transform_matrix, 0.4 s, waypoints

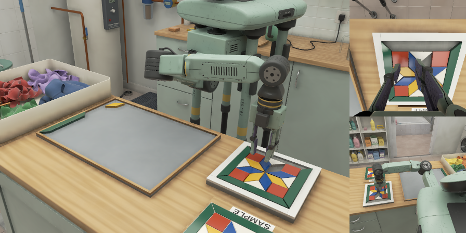R 457 437 63, 0 0 -100, -17 99 0, 35. Base. Camera 1187 822 576, -62 -64 -46, -72 69 1
matrix: -0.986 -0.166 0.002 0.457 -0.166 0.986 -0.001 0.437 -0.002 -0.001 -1.000 0.063; gripper: 0.035
base: 0.000 0.000 0.000

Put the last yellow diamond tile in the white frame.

matrix: -0.992 -0.123 -0.003 0.476 -0.123 0.992 -0.002 0.287 0.003 -0.001 -1.000 0.074; gripper: 0.040
